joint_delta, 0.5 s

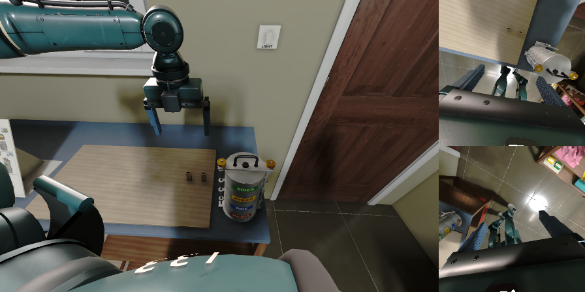R joints 165 92 -134 127 -72 116 -111, 280 -380 380, 0 1 -100, -48 -88 -1, 110. L joints 130 58 -118 117 111 -87 75, 386 251 348, 0 -1 -100, 36 -93 1, 110. Torso joints 480. Base. Head 23 43. Camera 105 33 613, 67 29 -68, 39 -92 0

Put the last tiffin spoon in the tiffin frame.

L516519513559511490545500 E499500
